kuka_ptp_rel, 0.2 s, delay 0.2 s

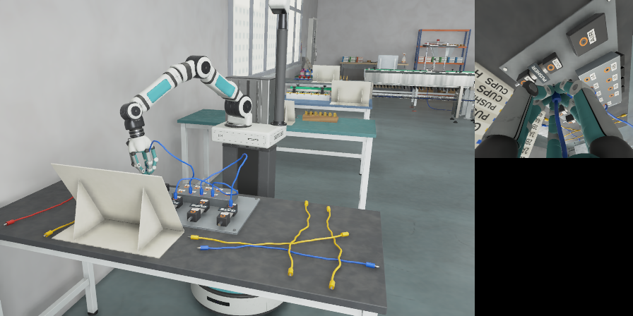R joints 16 47 71 13 67 -124, 693 -120 971, -2 23 -97, -21 95 23, 8, tips 0 -12 145, 15 -5 146, 8 11 145, -5 8 146, -8 -3 146. Torso joints 698. Base. Camera 1951 869 1499, -87 -40 -29, -42 91 1

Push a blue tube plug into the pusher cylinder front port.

PTP_REL {A1 0.01, A2 1.59, A3 0.12, A4 0.21, A5 -1.66, A6 -0.47}
GRIP(18.9)
